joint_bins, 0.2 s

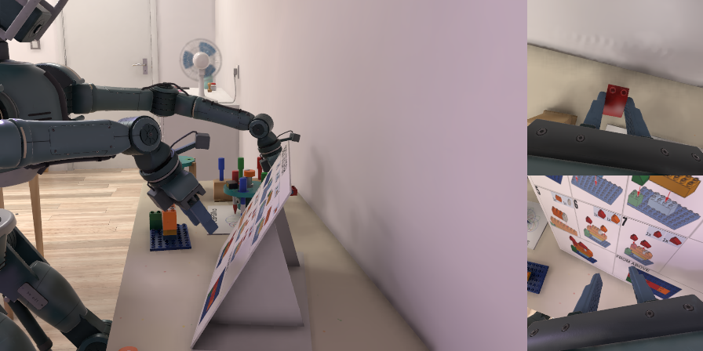R joints 100 71 -102 120 -98 52 17, 479 -235 155, 47 33 -82, 57 -82 0, 44. L joints 86 40 -101 54 85 -56 -152, 670 374 52, 39 6 -92, 16 -99 1, 31. Torso joints 314. Base. Camera 575 -1157 473, 1 97 -24, 100 -1 2

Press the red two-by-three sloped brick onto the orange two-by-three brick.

128 128 128 128 128 128 128 103 146 134 127 148 118 107 160 0 129 128 128 128
